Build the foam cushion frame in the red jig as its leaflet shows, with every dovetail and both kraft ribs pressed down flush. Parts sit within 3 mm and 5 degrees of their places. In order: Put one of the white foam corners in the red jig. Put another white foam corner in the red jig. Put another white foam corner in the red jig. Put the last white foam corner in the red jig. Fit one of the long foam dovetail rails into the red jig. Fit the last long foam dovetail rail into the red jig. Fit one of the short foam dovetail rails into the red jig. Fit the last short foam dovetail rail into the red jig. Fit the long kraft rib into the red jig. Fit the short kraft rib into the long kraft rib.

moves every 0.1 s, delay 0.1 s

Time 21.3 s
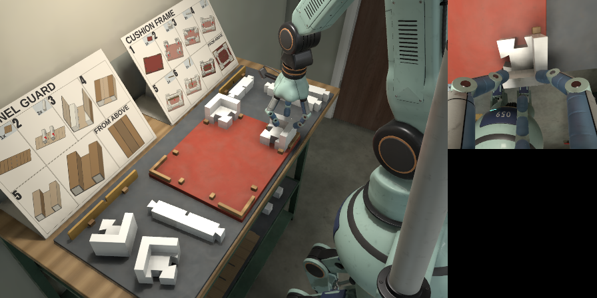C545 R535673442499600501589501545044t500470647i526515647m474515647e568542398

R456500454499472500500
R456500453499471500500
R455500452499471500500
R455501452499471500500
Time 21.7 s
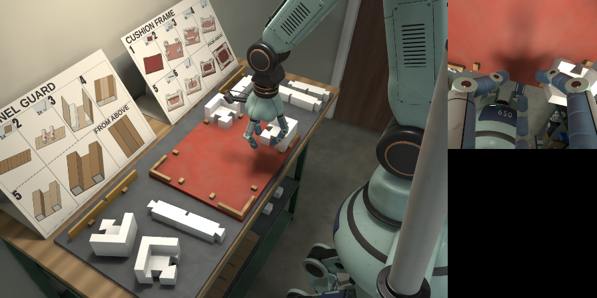C545 R516673422500600501562499578044t500471647i526515647m474515647e563543394

R455501452499471501500
R456500452499471501500
R456500452499471501500
R455501452499471501500
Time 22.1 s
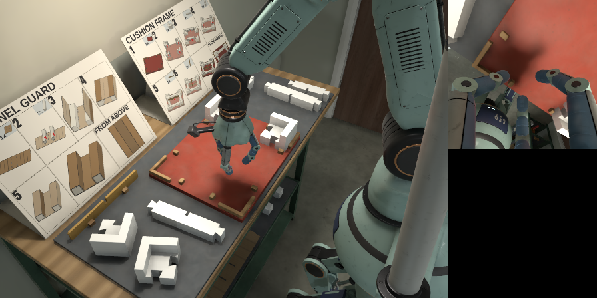C545 R496673401500600501523499597044t500471647i526515647m474515647e553546391

R454501452498470500500
R454501452498470500500
R455501452499471501500
R455501452499471501500
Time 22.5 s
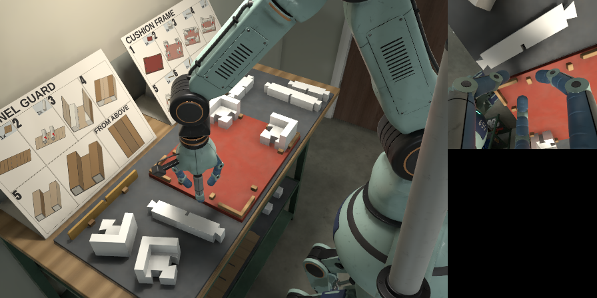C545 R477673380501600501479499598044t500471647i526515647m474515647e540552385

R456501452499471500500
R457501454499472500500
R461502459499475501500
R472503470499482501500
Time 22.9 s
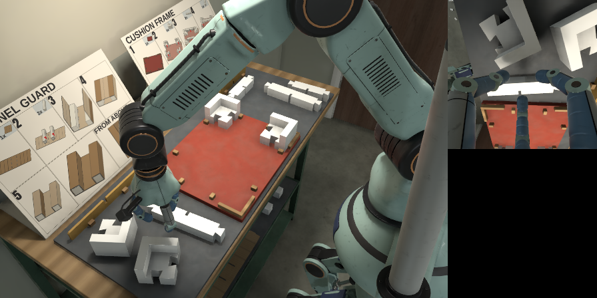C545 R458673361501600501442500581044t500471647i526515647m474515647e527561376

R483504482499489501500
R493509493499495501500
R498514498
R500510500
